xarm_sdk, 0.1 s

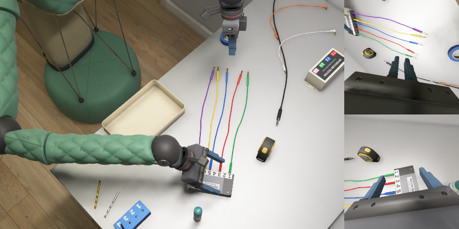R 1015 -291 71, 67 36 -65, 47 -88 0, 92. L 810 61 163, 31 -25 -92, -40 84 -36, 15. Camera 1190 -680 1289, -30 34 -89, 78 63 -3
right.set_servo_cartesian([1014.5, -290.8, 71.0, 179.9, -49.8, 28.3])
right.set_gripper_position(711)
left.set_servo_cartesian([809.8, 61.2, 163.2, -158.3, 9.3, -150.7])
left.set_gripper_position(118)

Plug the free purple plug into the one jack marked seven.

right.set_servo_cartesian([1014.4, -291.4, 70.7, 179.9, -49.8, 28.3])
left.set_servo_cartesian([807.0, 50.8, 151.9, -162.7, 11.3, -159.5])
